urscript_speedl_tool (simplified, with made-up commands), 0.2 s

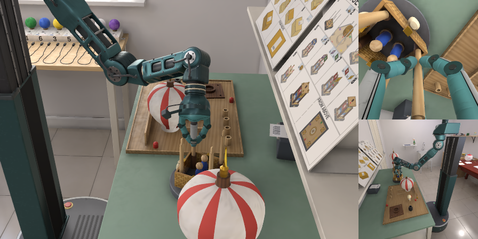R 50 706 974, 1 100 1, 6 -1 100, 5, tips 0 -11 151, 9 5 152, -10 6 152. Base. Camera 838, 0 54 84, 100 -1 0

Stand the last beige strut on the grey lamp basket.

speedl(in_tool([0.001, -0.004, 0.091, 0.00, 0.00, 0.00]), a=5)
rq_move(234)
set_thumb([0.000, 0.000, 0.000])
set_index([0.000, 0.000, 0.000])
set_middle([0.000, 0.000, 0.000])
set_base([0.000, 0.000, 0.00])
